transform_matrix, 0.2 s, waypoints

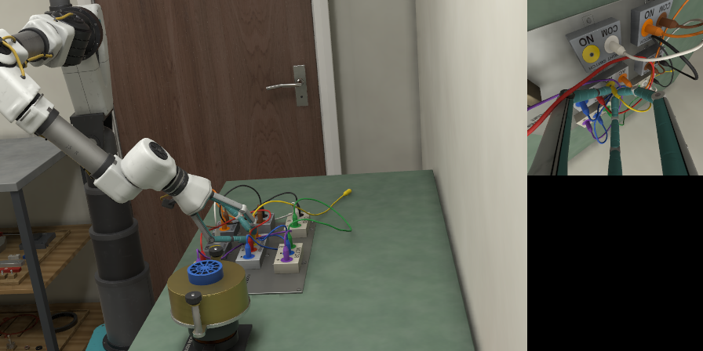R 423 -495 57, 62 31 -72, 59 43 69, 12, tips 0 -15 200, 9 7 198, -9 5 199. Base. Camera 517 -1955 664, -3 95 -31, 99 0 -11
matrix: -0.526 0.586 0.616 0.423 0.846 0.431 0.313 -0.495 -0.082 0.686 -0.723 0.057; gripper: 0.012; thumb: 0.000 -0.015 0.200; index: 0.009 0.007 0.198; middle: -0.009 0.005 0.199
base: 0.000 0.000 0.000

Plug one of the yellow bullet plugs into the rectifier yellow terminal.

matrix: -0.419 0.634 0.650 0.423 0.904 0.355 0.237 -0.491 -0.081 0.687 -0.722 0.054; gripper: 0.000; index: 0.000 0.003 0.195; middle: 0.000 0.002 0.195
